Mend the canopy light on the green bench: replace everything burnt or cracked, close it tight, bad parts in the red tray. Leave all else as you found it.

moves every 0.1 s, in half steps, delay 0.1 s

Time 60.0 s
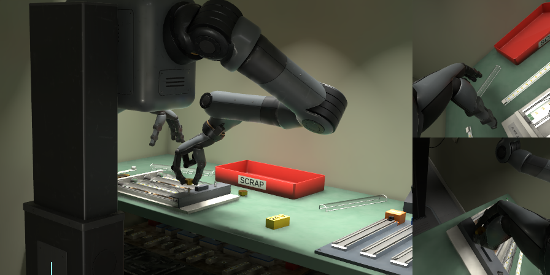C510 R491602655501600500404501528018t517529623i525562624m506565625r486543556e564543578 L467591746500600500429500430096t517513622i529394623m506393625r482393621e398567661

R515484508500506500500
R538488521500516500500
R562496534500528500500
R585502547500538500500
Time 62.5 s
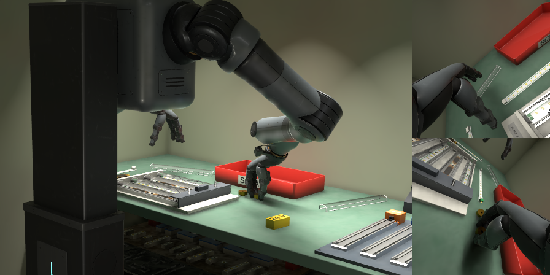C510 R540618683500600500452500587018t517529623i525563624m506566625r486543556e561547577 L467590746500600500429501430096t517513622i529394623m506393625r482393621e398567661

Rt500498500i500502500m500502500
Rt500497500i500503500m500502500
Rt500493500i501506500m500506500r500499502
Rt500487500i501512500m500512500r500499505
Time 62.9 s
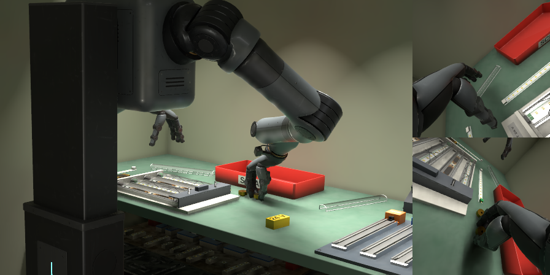C510 R540618683500600501452500587022t517528623i525565624m506568625r486543556e561547577 L467590746500600500429501430096t517513622i529394623m506393625r482393621e398567661

Rt500485500i501513500m500513499r500498507
Rt500486500i501512500m500511499r500498506
Rt499490500i501508500m500507500r500499505
Rm500498501r500500504
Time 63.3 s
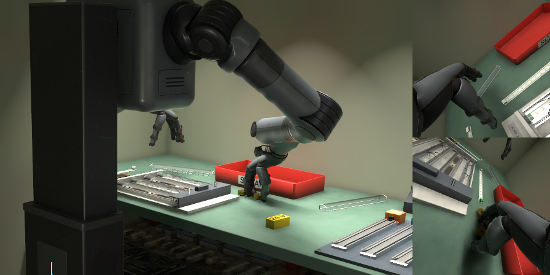C510 R540618683500600501452500587050t517513623i526578624m506581624r487540563e561547577 L467590746500600500429501430096t517513622i529394623m506393625r482393621e398567661

Rt500508500i500499500m500497500r500500502
Rt501519499i499492500m500493500r500500498
Rt502526496i499488499m500491498
Rr500500497
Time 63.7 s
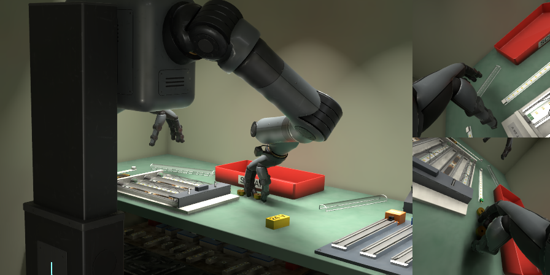C510 R540618683500600500452500587040t517520623i526576624m506578624r487540565e561547577 L467590746500600500429501430096t517513622i529394623m506393625r482393621e398567661

R500504498t501509498i500494499m500495499r500500497
R500494498t499483503i501506501m500504502r500500503
R500482498t498478504i501509502m500505502r500500504
R500460498i501507502
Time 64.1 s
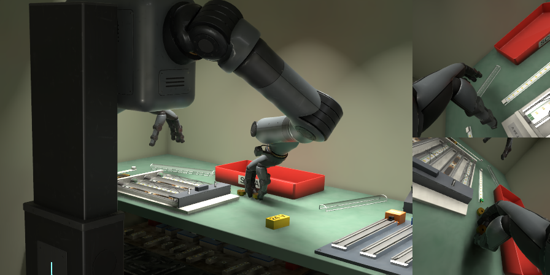C510 R540618683500600500452500587031t518526622i526573624m506575624r487540564e561547577 L467591746500600500429500430096t517513622i529394623m506393625r482393621e398567661

R500444498t499494500i500502500m500501500
R500436500t500501500
R502438502
R500454500
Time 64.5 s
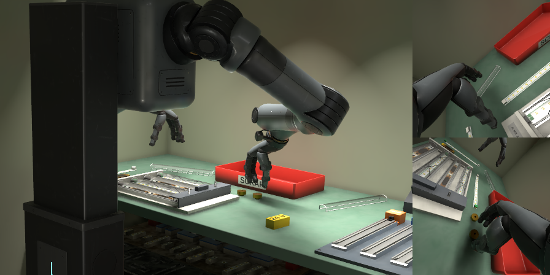C510 R540606682501600501452500587045t517515623i526577625m506577624r487540566e564543575 L467590746500600500429500430096t517513622i529394623m506393625r482393621e398567661

R500472500
R500486500i500499500
hold
hold
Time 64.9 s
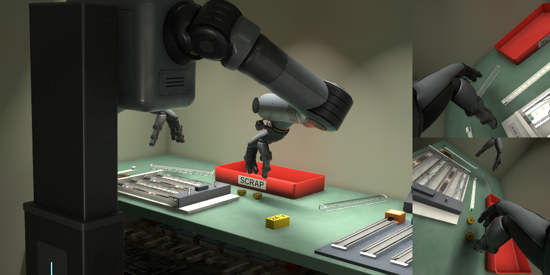C510 R540600682500600500452500587044t517516624i526577624m506577624r487540566e566541574 L467590746500600500429500430096t517513622i529394623m506393625r482393621e398567661

hold
Rt500499500i500502501m500499500
Rt500493501i501509502m500491497
Rt500483501i502518501m500475481
Rt500477499i502520499m500469461
Rt501481498i502519497m500479461
